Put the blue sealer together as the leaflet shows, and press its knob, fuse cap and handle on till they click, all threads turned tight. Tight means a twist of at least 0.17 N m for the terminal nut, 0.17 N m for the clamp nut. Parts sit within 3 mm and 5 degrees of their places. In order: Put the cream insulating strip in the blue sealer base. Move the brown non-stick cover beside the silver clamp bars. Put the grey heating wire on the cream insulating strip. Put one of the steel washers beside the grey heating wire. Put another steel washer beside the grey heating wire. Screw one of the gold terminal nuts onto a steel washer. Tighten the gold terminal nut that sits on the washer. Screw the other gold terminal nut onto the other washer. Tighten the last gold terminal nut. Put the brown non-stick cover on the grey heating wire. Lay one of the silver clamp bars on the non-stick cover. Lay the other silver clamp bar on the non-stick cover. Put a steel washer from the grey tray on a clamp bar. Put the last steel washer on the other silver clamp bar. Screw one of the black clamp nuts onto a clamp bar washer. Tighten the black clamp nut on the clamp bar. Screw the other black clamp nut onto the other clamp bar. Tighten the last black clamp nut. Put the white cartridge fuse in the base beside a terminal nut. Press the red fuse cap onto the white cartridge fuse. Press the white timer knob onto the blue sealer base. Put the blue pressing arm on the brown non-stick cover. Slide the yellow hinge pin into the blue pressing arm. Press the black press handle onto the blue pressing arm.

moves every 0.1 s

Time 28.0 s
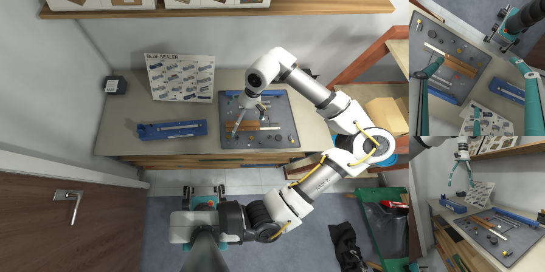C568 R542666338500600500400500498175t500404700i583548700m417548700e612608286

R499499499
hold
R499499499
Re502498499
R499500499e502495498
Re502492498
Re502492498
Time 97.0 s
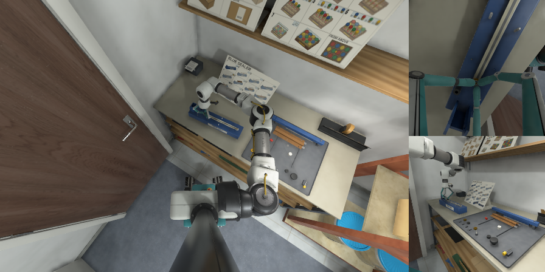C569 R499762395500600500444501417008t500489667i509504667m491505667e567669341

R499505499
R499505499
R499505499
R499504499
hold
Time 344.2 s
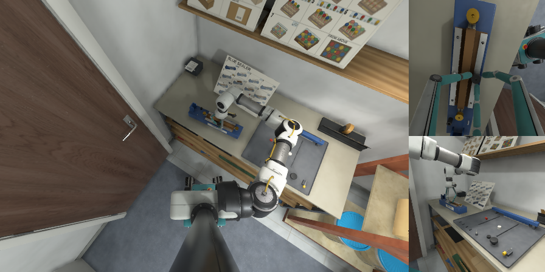C568 R525756374497600500425498434029t500479699i518511699m481511699e600676325

R499499499500428500500
R499499499500428500500
R499500499500428500500t500499500
R498499499500428500500
R498499499500428500500
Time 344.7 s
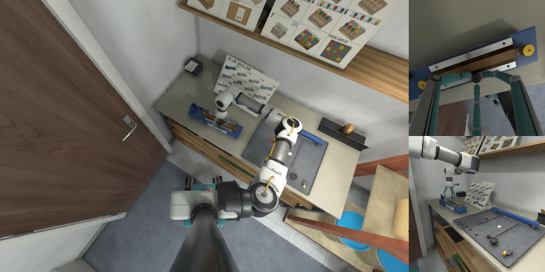C568 R525756374499600497532498405032t500477699i519511700m481511699e599674327

R498499499500429500500
R499499499500429500500
R499499499500429500500
R499498499500428500500
R499499499500428500500e500491502
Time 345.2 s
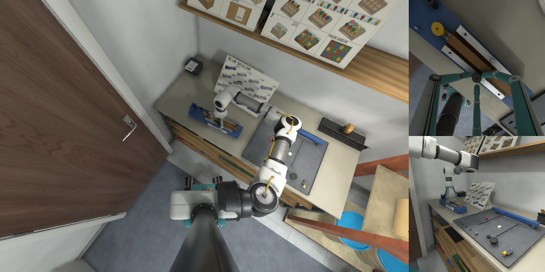C568 R525756374502600497598498482031t500477699i518511699m481511699e598672328

R499499499500428500500i502500500
R499499499500429500500i502501500
R499499499500429500500i503501500
R499499499500429500500i501500500
R499499499500428500500
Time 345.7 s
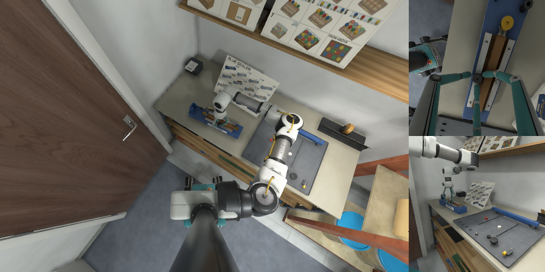C568 R525756374503600500563498578032t500477699i520511699m481511699e598669329

R499498498500428500500
R500499498500428500500
R499499498500432500500
R499499499500439500500
R499499499500454499500t500505500i496498500m504498500
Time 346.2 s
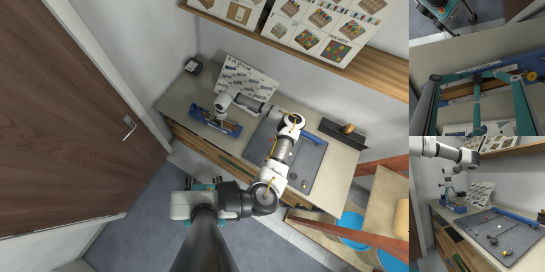C568 R525756374501600503466498594032t500477699i520511699m481511699e599667328

R500499499500473499500
R499499499500488500500t500505500i496498500m504498500
Rt500504500i496498500m504497500
Rt500503499i497498499m503498499
Rt500508497i490495496m510494496
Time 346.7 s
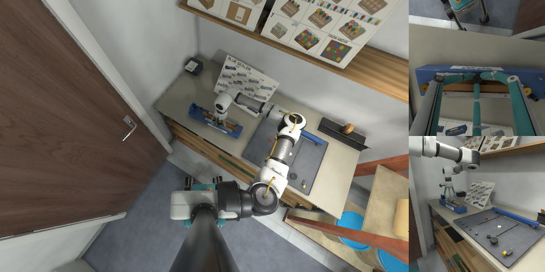C568 R525756374500600503444498583021t500483700i515508699m485509700e600667328

Rt500513495i484491493m517490493
Rt500513496i483491494m518490493
R499498499500503500500
R499498499500516500500t500512496
R499498499500533500500
R499498499500551500500m517489493e497500502
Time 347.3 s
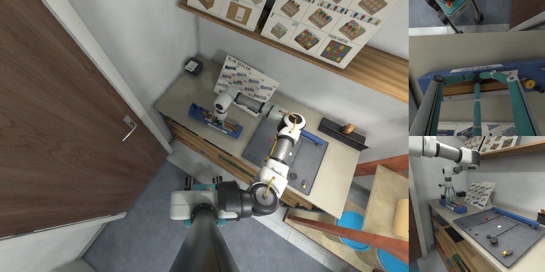C568 R525756374501600503465498594018t500485698i514506699m487509699e599667328

R499498499500562500500
R499498499500568499500i483493493
R499498499500570499500
R499498499500571500500i482494493m516488493
R500498499500571500500t500514495i479493492m518486492
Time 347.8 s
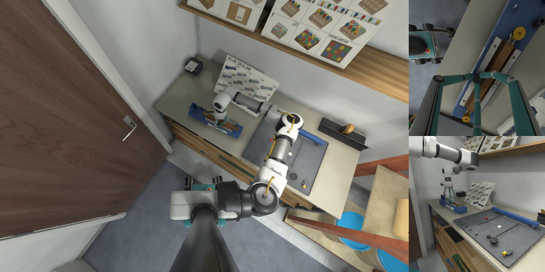C569 R525756374503600500561498579018t500485698i515507699m487509699e598668329

R500498499500571500500t500516494i476491490m521485490
R500498499500571500500t500518493i473490489m523483489
R500498499500571500500
R501498498500571500500t500517494i473491489
R501498498500570499500
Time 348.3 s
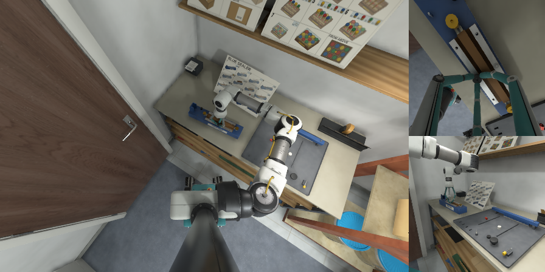C569 R525756374501600497599499486017t500485698i514506699m487508699e598671328

R501498498500570499500e503503497
R500498498500571500500
R500498497500571500500
R500498497500571500500
R500498497500571500500i474492490m523484489
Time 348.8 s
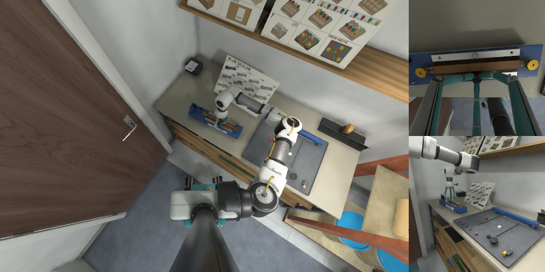C569 R525756374499600497546498411017t500485698i514506698m486508699e599674327

R499498497500571500500
R499498497500571500500
R499498497500570500500
R498498497500570500500e503504497
R498498497500571500500
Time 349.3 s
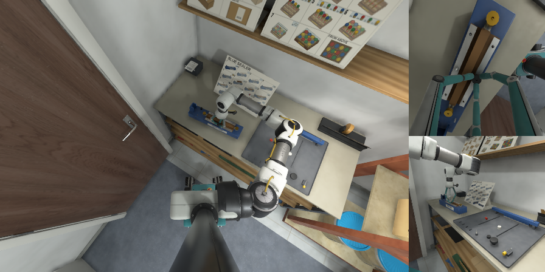C569 R525756374497600500446498416017t500485698i512507698m485507699e601677325

R498498498500571500500i477491491m525486489
R498498498500571500500
R498498498500570500500
R498498498500564500500
R498498499500554500500t500513496i482493493m520489492
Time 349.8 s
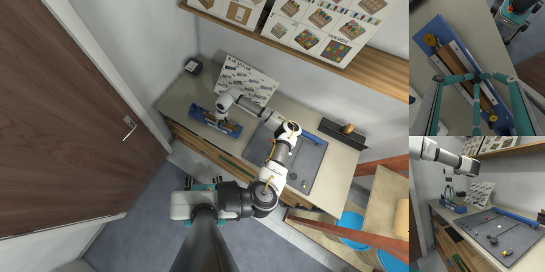C569 R525756374499600502401498512017t500485698i512507698m485507699e600679324

R498498499500536500500t500504499i494498498m507496498
R499498499500519500500t500499500i501500500m499500500
Rt500499500i501501500m499500500
Rt500498500i501501500m498500500
R499499499t500498500i501502500m498501500
Rt500497500i502502500m498501500
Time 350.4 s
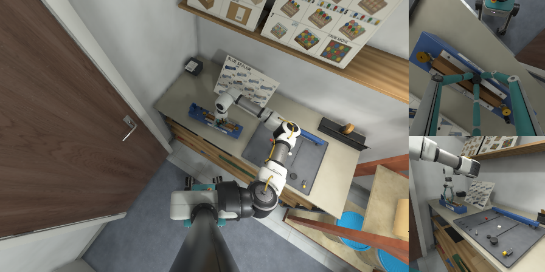C568 R525756374499600503407498536024t500482699i515509699m482509700e600681324

Rt500498500
Rt500498500i503501500m499501500
R499499499500492500500t500498501m499501500
R499498499500476500500i502501501e503494500
R500498500500458500500m500501500
R500498500500443500500t500499500m500501500
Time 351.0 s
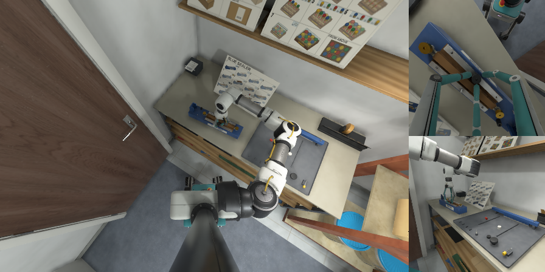C568 R525756374498600502401498513031t500478700i519511700m481510700e600679324

R500499499500435500500
R499499500500432500500
R499499500500430500500
R499499500500430500500
R499499500500430500500
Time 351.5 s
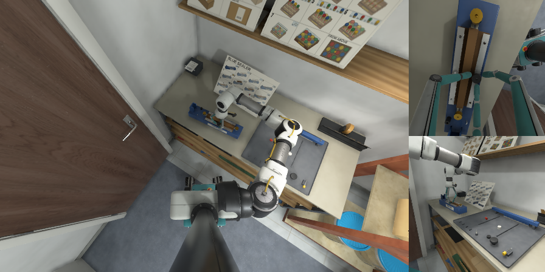C568 R525756374497600500436498424031t500478699i519511700m481511700e600677325

R499499499500430500500
R499499499500430500500
R499499499500429500500e499492503
R499499499500429500500
R498499499500430501500t500499501
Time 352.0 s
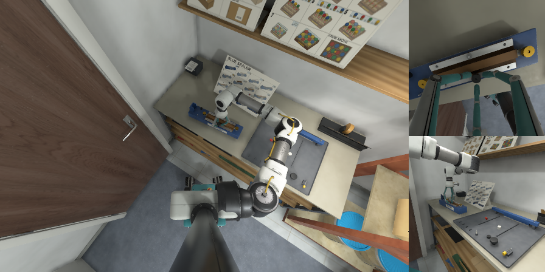C568 R525756374499600497534498406032t500478699i519511700m481511700e599674327

R498499499500430500500
R499499499500430500500t500500499
R499499499500430500500t500501500
R499499499500430500500
R498499499500430500500i502500500
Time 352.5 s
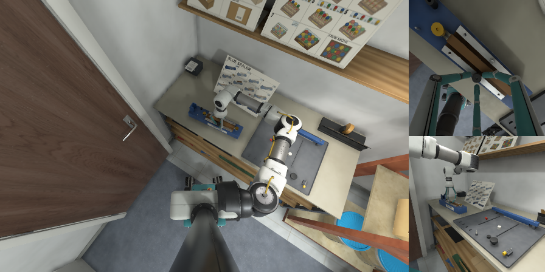C568 R525756374502600497598498482030t500478700i517511699m481511700e598671328

R499499499500430500500
R499499499500430500500t500500499i503500500
R499499499500430500500e504492499
R499499499500429500500
R499499498500430500500
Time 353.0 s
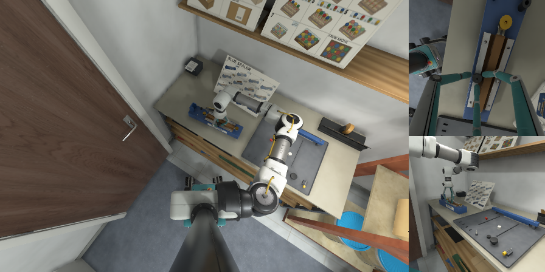C568 R525756374503600500564498576032t500478699i520511699m481511700e598669329

R499499499500430500500
R500499498500430500500i499500500
R500499499500433500500
R499498499500440500500
R499499499500455500500t500504500i496498500m504498500
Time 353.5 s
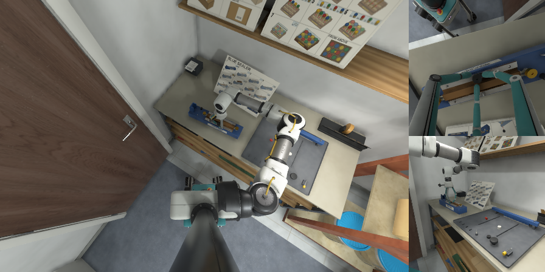C568 R525756374501600503470498595031t500478699i519511699m481511700e599667328

R499499499500473500500
Rt500504500i496498500m504497500
Rt500504500i496498500m504498500
Rt500504499i494497498m506497498
Rt500511496i485492494m515491494
Rt500519493i477487490m524486489
Rt500519493i476486489m525486489
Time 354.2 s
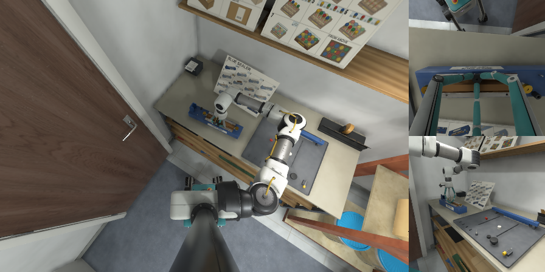C568 R525756374500600503448498586018t500485698i514508699m487508699e600667328

R499498499500502500500
R499498499500516500500
R499498499500533500500
R499498499500550499500m524485489
R499498499500561499500t500517494i474490490e497501502
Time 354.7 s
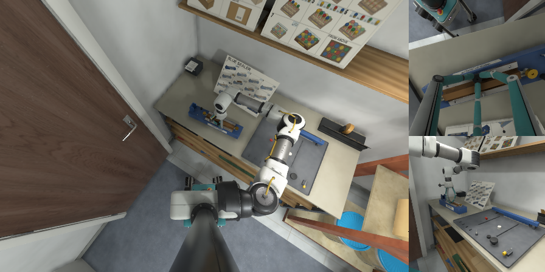C568 R525756374502600502487498599018t500485698i515505698m488509699e599667328

R499498499500567500500t500511496i481495493m514487493
R499498499500570500500i480496493
R499498499500570500500m514487493
R499498499500570500500t500514496i478494492m517486492
R500498499500570500500t500516495i476492491m520484491
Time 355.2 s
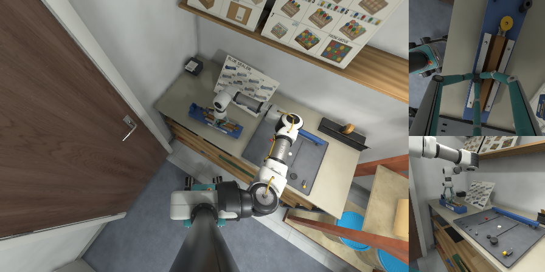C569 R525756374503600499578498562018t500485698i514507699m487508699e598669329

R500498499500571500500t500517494i474490489m523483489
R500498499500571500500
R500498499500571499500i474491490
R500498499500570499500e501505498
R500498498500570500500
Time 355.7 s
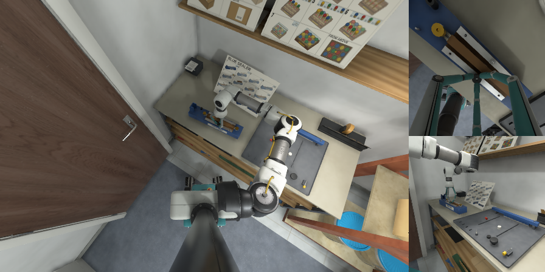C569 R525756374501600497593498463018t500485698i514506698m487508699e598672328

R500498498500570500500
R500498498500570500500
R500498498500570500500
R499498498500571500500t500518494i474493490e505504496
R499498498500571500500
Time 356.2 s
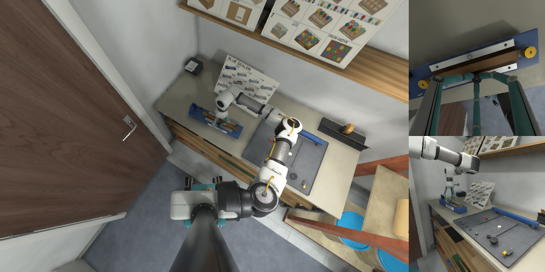C569 R525756374498600498514498401018t500485698i513507698m486507699e600674326

R499498498500570500500
R499498498500570500500
R499498498500570500500
R498498498500571500500
R498498498500571500500t500517494i476490490
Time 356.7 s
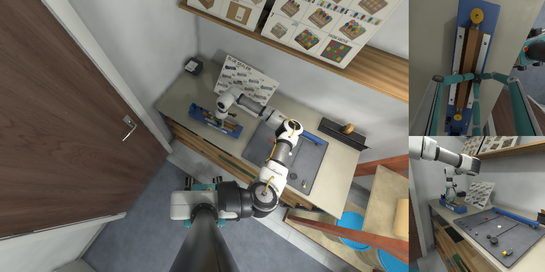C568 R525756374497600501421498438018t500485698i512508698m486507699e601677325

R498498498500570500500
R498498499500569500500e499504499
R498498499500563500500
R498498499500554500500t500513496i482492493m519489492
R499498499500536500500t500504499i494497498m506496498
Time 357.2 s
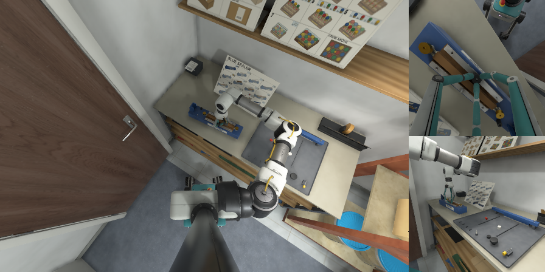C568 R525756374499600503404498526018t500485698i513507698m486507699e600679324

R499498499500519500500t500499500i500501500m499500500
R499498499500507500500t500499500i500501500
Rt500499500i500502500m498500500
Rt500498500i501502500m498501500
Rt500497500i502502500m497501500
Rm498501500
Rt500499500i502501500m498501500
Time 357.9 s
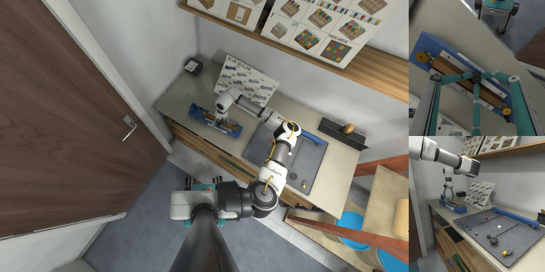C568 R525756374499600503407498536028t500479699i517510699m481509700e600680324

Rt500499500i502501500m499502500
hold
R500499499t500499501i502500501
hold
Ri501500500
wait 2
R499499499500484500500
R500499499500467500500
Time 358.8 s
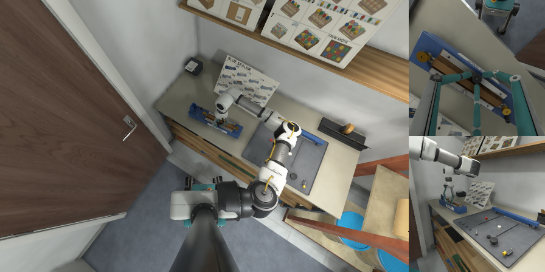C568 R525756374499600503405498532031t500478700i519511699m481511700e600680324

R500499499500449500500
R499499499500439500500t500499500
R499498499500433500500
R499498500500431500500
R499498500500430500500
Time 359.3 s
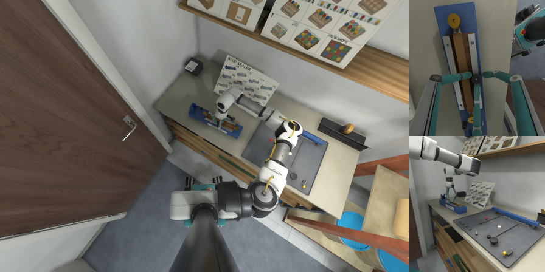C568 R525756374497600501410498457031t500479699i519511699m481511700e601678325

R499499500501430500500e499491503
R499500499501430500500
R499500499500430500500
R499500499500430500500t500499500
R499500500500430500500
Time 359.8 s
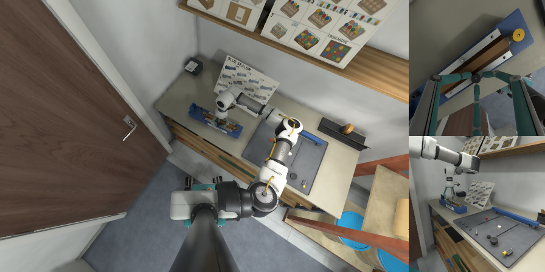C568 R525756374498600498502498400031t500478699i519511699m481511700e600675326

R498499499500430500500t500498500
R498499499500430500500
R498498499500430500500t500501500
R499499499500430500500t500501500
R499499499500430500500
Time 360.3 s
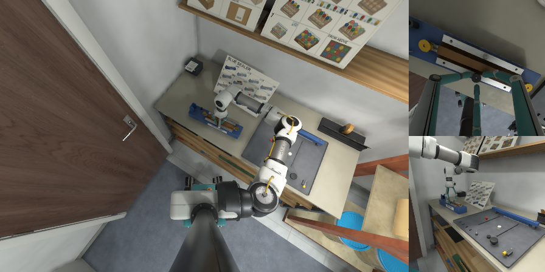C568 R525756374500600497582498442032t500477699i519511699m481511700e598672328

R499499499500430500500
R499499499500430500500i502500501
R499499498500430500500
R499499498500430500500i502500501e502491501
R499499499500430500500
